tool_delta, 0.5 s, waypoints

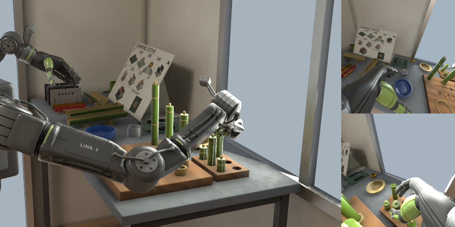R 142 458 1439, -40 75 52, 75 -7 66, 40, tips 15 19 125, 23 74 126, 6 74 125, -10 40 66, -21 39 59. L -352 365 1697, 58 71 -40, -57 -1 -82, 96, tips 15 12 123, 21 -106 124, 4 -106 125, -13 -107 122, -28 -104 102. Base. Camera 582, 1 27 96, 100 -2 0

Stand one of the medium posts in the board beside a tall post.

R484498519t500500500i499500500m500500500r500500500l500500500 L500500500 B500500500
